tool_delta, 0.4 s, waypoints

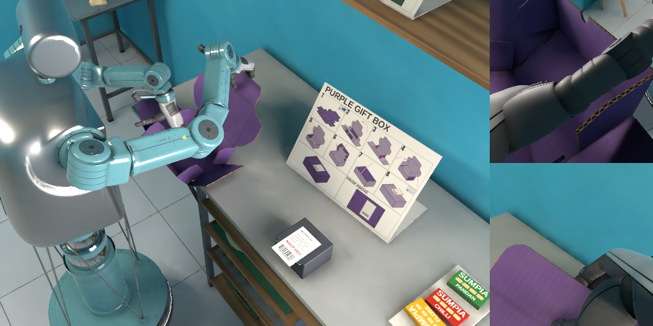R -27 1089 1339, -11 98 15, 81 0 59, 15, tips 15 29 124, 21 65 125, 4 53 126. L -269 1275 1302, -19 96 23, -66 -29 69, 96, tips 122 -1 31, 27 -149 90, 5 -159 94. Base. Camera 2091, -1 74 67, 100 1 0

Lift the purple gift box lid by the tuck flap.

R505461478500490500490t500505500i500493500m500499500 L502503511491502500500t500500500i499504506m497516518 B499500500
